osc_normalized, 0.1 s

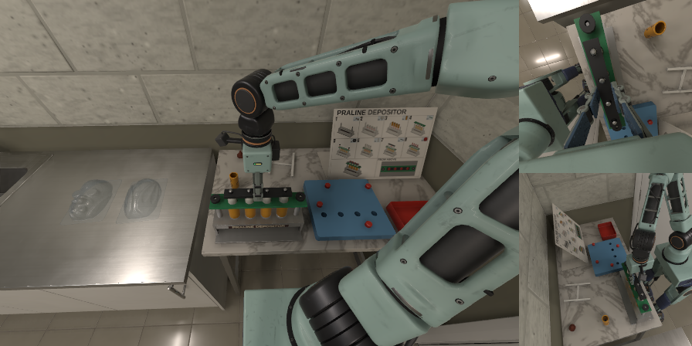R 332 126 214, 0 -1 -100, 100 0 0, 27. Base. Camera -1 132 647, 68 -2 -74, -3 -100 0

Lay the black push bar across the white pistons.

[0.000, 0.000, 0.000, 0.000, 0.000, 0.000, 0.42, 0.000, 0.000, 0.000]
